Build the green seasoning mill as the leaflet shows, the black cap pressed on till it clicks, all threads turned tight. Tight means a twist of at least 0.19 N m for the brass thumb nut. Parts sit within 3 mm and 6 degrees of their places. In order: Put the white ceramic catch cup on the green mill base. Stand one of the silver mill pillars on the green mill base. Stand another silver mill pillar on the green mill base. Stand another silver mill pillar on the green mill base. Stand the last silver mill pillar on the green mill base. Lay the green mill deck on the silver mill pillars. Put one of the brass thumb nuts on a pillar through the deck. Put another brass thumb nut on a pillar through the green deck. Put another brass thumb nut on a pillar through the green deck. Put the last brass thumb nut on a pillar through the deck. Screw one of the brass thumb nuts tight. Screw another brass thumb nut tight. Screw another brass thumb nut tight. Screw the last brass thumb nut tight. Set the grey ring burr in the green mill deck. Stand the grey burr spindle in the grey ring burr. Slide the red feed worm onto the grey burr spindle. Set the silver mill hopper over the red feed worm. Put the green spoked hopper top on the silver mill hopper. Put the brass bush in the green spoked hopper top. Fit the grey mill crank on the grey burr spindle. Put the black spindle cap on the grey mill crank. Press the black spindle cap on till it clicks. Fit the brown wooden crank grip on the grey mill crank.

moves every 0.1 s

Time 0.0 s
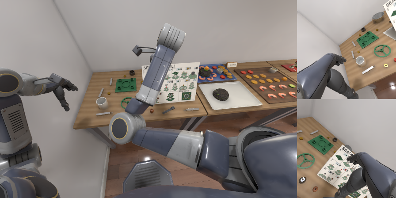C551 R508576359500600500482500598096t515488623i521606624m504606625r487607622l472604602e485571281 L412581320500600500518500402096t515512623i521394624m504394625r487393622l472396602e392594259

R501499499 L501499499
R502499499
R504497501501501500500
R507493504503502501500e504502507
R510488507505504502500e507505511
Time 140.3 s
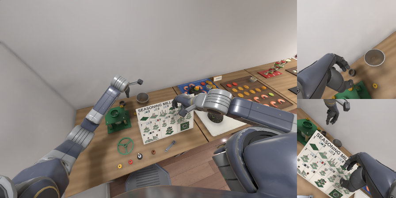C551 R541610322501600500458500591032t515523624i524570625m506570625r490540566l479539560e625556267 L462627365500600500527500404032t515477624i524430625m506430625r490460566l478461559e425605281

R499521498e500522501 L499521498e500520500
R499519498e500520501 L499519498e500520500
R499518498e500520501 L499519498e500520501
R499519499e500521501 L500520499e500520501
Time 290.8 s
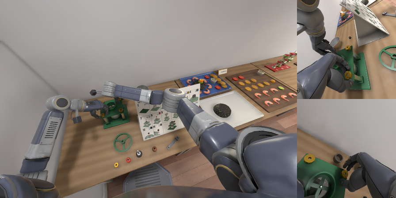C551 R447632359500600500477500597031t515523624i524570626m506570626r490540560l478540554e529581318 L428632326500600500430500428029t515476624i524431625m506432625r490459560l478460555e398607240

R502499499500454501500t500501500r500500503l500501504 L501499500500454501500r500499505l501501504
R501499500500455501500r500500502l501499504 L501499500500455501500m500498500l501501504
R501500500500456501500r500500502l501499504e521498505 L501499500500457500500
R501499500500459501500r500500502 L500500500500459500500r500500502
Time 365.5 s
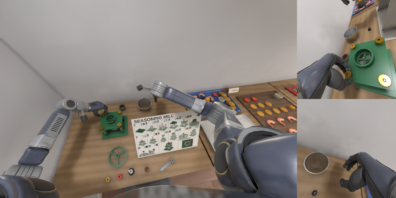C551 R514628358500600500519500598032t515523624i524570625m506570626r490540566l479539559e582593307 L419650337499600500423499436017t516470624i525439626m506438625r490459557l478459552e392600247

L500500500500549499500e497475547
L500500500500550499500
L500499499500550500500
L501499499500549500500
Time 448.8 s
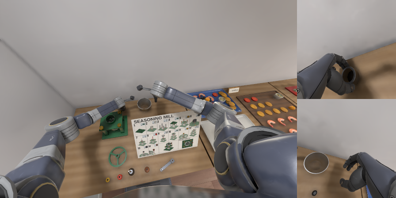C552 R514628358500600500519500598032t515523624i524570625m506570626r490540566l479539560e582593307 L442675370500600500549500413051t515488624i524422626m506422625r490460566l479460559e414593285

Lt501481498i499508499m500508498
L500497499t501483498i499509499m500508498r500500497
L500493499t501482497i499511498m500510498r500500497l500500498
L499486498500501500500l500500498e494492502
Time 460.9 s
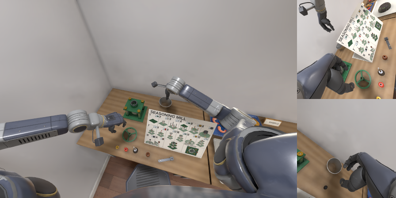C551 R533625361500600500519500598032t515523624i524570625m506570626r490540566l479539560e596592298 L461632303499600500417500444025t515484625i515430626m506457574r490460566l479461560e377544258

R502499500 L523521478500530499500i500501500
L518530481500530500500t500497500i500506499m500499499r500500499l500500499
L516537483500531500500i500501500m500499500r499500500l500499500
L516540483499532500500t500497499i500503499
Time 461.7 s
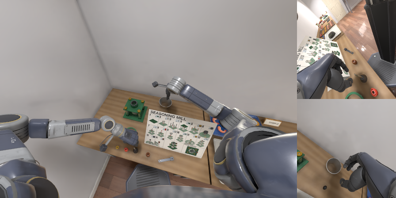C551 R534625362500600500519500598032t515523624i524570625m506570626r490540566l479539560e596592297 L476661289500600500405500531012t515473624i515437625m507456574r490460565l479461559e390572277

L506516493501513500500e512514508
L502507496501506500500e506506504
R499499498 L500502498500502500500
hold
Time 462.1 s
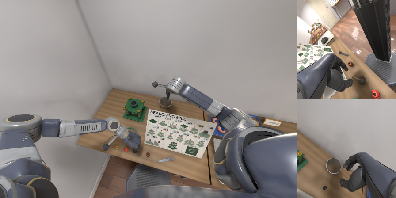C551 R534625361500600500519500598032t515523624i524570625m506570626r490540566l479539560e596592297 L478666287500600500409500542014t515474624i515433625m506456574r490460566l478461560e393576279

hold
hold
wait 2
L499500499
hold
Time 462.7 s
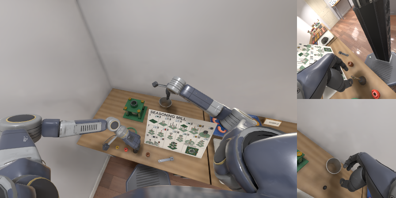C551 R534625362500600500519500598032t515523624i524570625m506570626r490540566l479539560e596592297 L478666288500600500409500542014t515474624i515433625m506456574r490460566l478461560e393576279

hold
hold
L500503499
L500508500
L499514500
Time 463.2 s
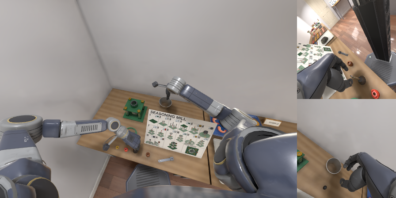C551 R534625362500600500519500598032t515523624i524570625m506570626r490540566l479539560e596592297 L478667288500600500409500542014t515474624i515433625m506456574r490460566l478461560e394577279

L499518499
L499519499501500500500
L500516499e505509500
L500511499
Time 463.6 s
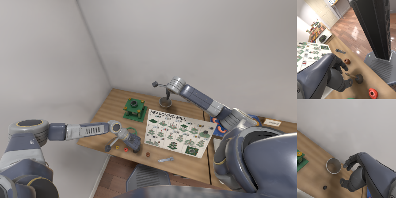C551 R534625362500600500519500598032t515523624i524570625m506570626r490540566l479539560e596592297 L477675288500600500409500542014t515474624i515433625m506456574r490460566l478461560e396582278

L500506499
hold
L500501499
hold
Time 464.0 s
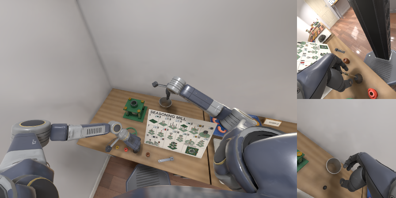C551 R534625361500600500519500598032t515523624i524570625m506570626r490540566l479539560e596592297 L477677288500600500409500542014t515474624i515433625m506456574r490460566l478461560e396583278

hold
Lt500495500i500503500
Lt500494500i500504500
Lt500494500
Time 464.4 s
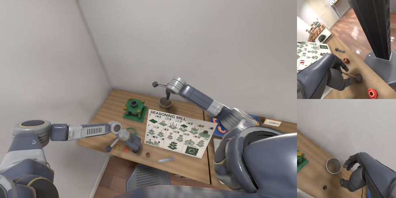C551 R534625362500600500519500598032t515523624i524570625m506570626r490540566l479539560e596592297 L477677288500600500409500542010t515471624i515435625m506456574r490460566l478461560e396583277

Lt500495500i500504500
Lt500496500i500504500
Lt500496500i500504500
Lt500496500i500504500
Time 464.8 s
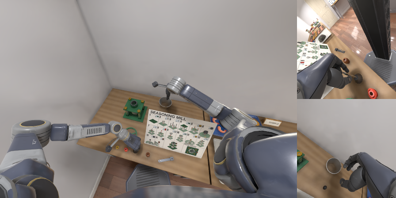C551 R534625362500600500519500598032t515523624i524570625m506570626r490540566l479539560e596592297 L477677288500600500409500542002t515465625i516440625m506456574r490460566l478461560e396583277

Lt500495500i501504500
Lt500501500i501504500
Li501505500
Lt500497499i500502499
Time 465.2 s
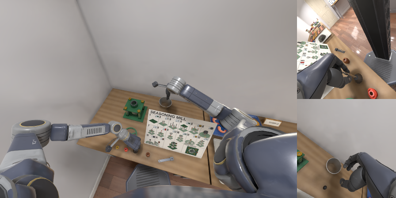C551 R534625361500600500519500598032t515523624i524570625m506570626r490540566l479539560e596592297 L477677288500600500409500542000t515465625i516444626m506456574r490460566l478461560e396583277

Lt501491498i501505498m500500498r500500498l500500498
Lt501486496i501508496m500500497r500500497l501500497
Lt501489497
L500498498i501509497m500500497r500500497l501499497
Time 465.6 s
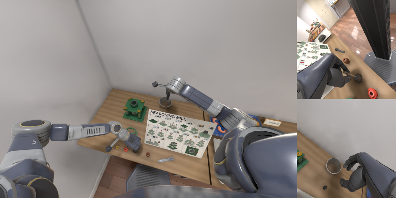C551 R534625361500600500519500598032t515523624i524570625m506570626r490540566l479539560e596592297 L477677288500600500409500542000t515462624i516444625m506456572r490460563l479461557e396583277

L500495499m500500497r500500497
L499491501500499500500m500500497l501500498
L498485507500496500500m500500497r500500497l500500498
L497479514500491500500
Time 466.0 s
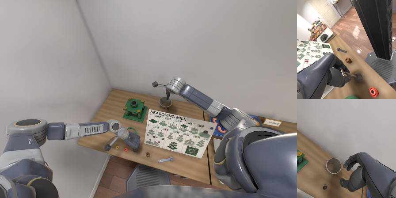C551 R534625361500600500519500598032t515523624i524570625m506570626r490540566l479539560e596592297 L477673290500600500408500538000t515462624i516444625m506456568r490460560l479460554e395581277

L494476526500484500500m500500497r500500497l500500498e490484498
L491476535500479500500e490482498
L490477541500476500500m500500497r500499498l500499498e491484497
L489478544500474500500e493484499
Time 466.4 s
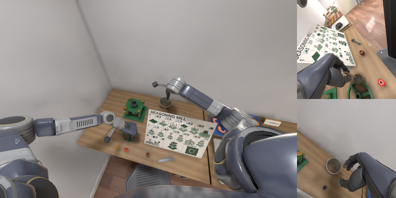C551 R534625362500600500519500598032t515523624i524570625m506570626r490540566l479539560e596592297 L473663306500600500400500507000t515462624i516444625m506456565r491460558l479460552e391574276

L489478546500473500500m500500497e496484502
L489478546501473500500m500499498r499499499l500499499e499481506
L489479546501473500500e501477509
L489479546500473500500e505474513
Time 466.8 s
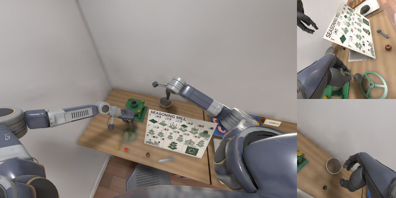C552 R534625361500600500519500598032t515523624i524570625m506570626r490540566l479539560e596592297 L467654327500600500406500466000t515462624i516444625m506455563r490459557l478459551e390565278

L490478545500473500500r500498499e509468517
L490478545501472500500
L489478545500472500500
L489478545500473500500
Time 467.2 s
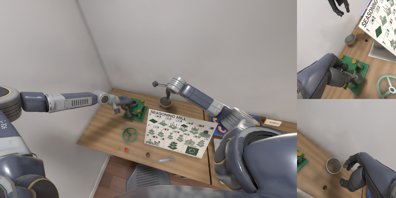C552 R534624361500600500519500598032t515523624i524570625m506570626r490540566l479539560e596592297 L462644348500600499428499431000t515462624i516444625m506455563r490457556l478458551e395549286

L491480540500476501500
L492482535501479501500e522479515
L494487525501484500500e510494507
L496492514500490499500e503503503
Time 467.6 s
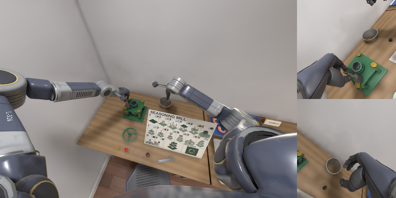C552 R534625361500600500519500598032t515523624i524570625m506570626r490540566l479539560e596592297 L459638361499600500448499415000t515462624i516444625m506455563r490457556l478458551e403540292

L498496505500495500500e501503501
hold
hold
hold
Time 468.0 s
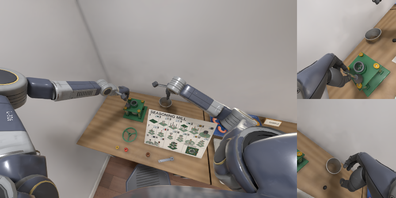C552 R534625361500600500519500598032t515523624i524570625m506570626r490540566l479539560e596592297 L459637363499600499452499412000t515462624i516444625m506455563r490457556l478458551e404540292

L500499499
L500499499
L504499501501500499500
L508499503e502509503
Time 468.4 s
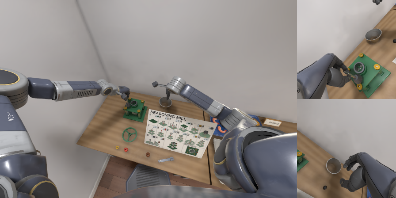C552 R534625361500600500519500598032t515523624i524570625m506570626r490540566l479539560e596592297 L460637364500600500452500412000t515462624i516444625m506455563r490457556l478458551e404541292

L514499507501500499500e504514505
L518499510502500499500e509513508
L519499510502500498500
L517499508502500498500
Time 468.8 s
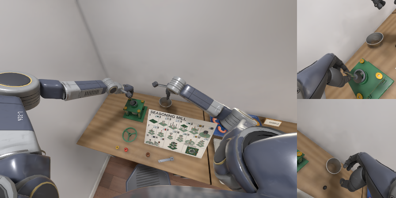C552 R534625361500600500519500598032t515523624i524570625m506570626r490540566l479539560e596592297 L467637368502600502452503412000t515462624i516444625m506455563r490457556l478458551e407545295

L511500505
L504503502
L501508499
L499513498
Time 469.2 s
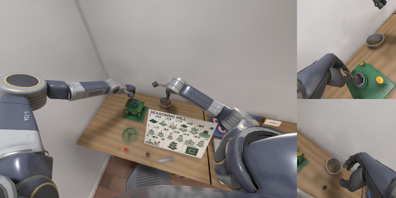C552 R534625361500600500519500598032t515523624i524570625m506570626r490540566l479539560e596592297 L469640370503600503452504412000t515462624i516444625m506455563r490457556l478458551e409548297

L499516498
L499519498t501491497e500522500
L500514499e499519499
L499508498t500500501i500498502m500502511r500503510l501502509e500512500
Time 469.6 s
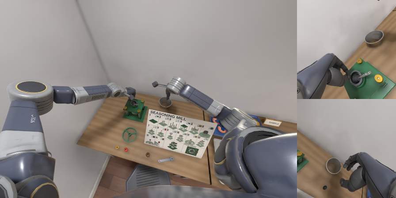C552 R534625361500600500519500598032t515523624i524570625m506570626r490540566l479539560e596592297 L469647370503600503452504412000t515458623i517447624m506455563r490457556l478459551e409555297

L500502498t500499501i500500502
Li500502501
Lt500498499i500503499
Lt501492498i501509497m500499500r500500499l500500499
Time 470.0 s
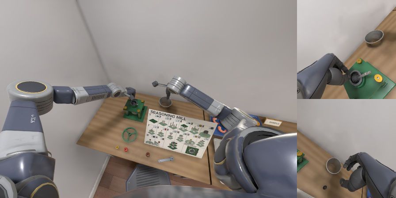C552 R534624361500600500519500598032t515523624i524570625m506570626r490540566l479539560e596592297 L469647370503600503452504412000t515459625i516446626m506457574r490460566l479461560e409555297

Lt501494498i501506498m500500497r500500497l500500497
hold
Lm500500497r500500498
Lt500497499i500503499m500500499
Lt500506500i499495500m500500501r500500501l500500501
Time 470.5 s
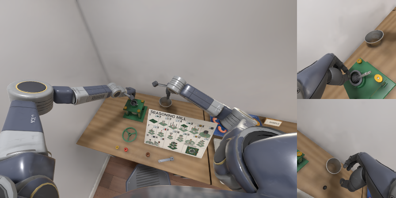C552 R534624361500600500519500598032t515523624i524570625m506570626r490540566l479539560e596592297 L469647370503600503452504412000t515458624i516447626m506457570r490460563l479461557e409555297

Lt500515500i499486500m500500504r500500502l500500502
Lt500516500i499485500
Lr500500502
Ll500500501
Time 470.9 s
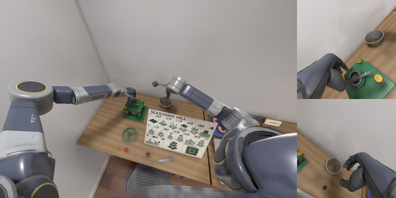C552 R534624361500600500519500598032t515523624i524570625m506570626r490540566l479539560e596592297 L469647370503600503452504412014t515474624i515432626m507457574r490460565l478461559e409555297

hold
hold
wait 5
L500499497
hold
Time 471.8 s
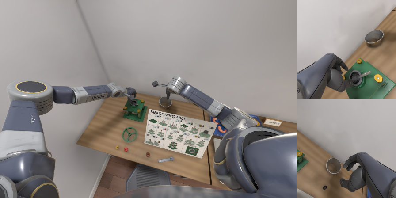C552 R534624361500600500519500598032t515523624i524570625m506570626r490540566l479539560e596592297 L469647370503600503452504412016t515475624i515431626m507457574r490460566l478461559e409555297

hold
L500499497
L501499496500503500500
L502499495500506500500
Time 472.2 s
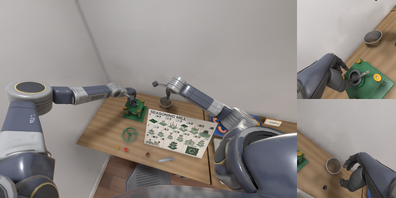C552 R534624361500600500519500598032t515523624i524570625m506570626r490540566l479539560e596592297 L469646369503600503449504414016t515475624i515431626m507457574r490460566l478461559e408555297

L504500492500510500500
L506500490500515500500
L507500488500516500500
L508501487500516500500
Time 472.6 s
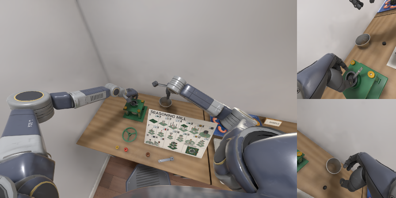C552 R534624361500600500519500598032t515523624i524570625m506570626r490540566l479539560e596592297 L472647365503600502432504426016t515475624i515431626m507457574r490460566l478461559e405562294

L509502487500513501500e500514497
L509503488500510502500e503505501
L509503488499508502500
L507503489499506502500
